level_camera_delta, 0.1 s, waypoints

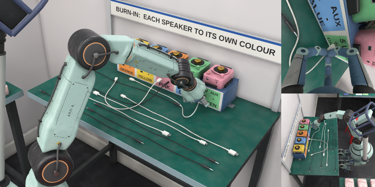R 247 781 1157, 43 77 47, 90 -42 -13, 0, tips 0 -9 133, 5 3 131, -8 5 133. Base. Camera 828, 0 54 84, 100 -1 0

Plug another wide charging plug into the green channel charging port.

R501500503500507500499t500505497i497498499m505496497 B500500500
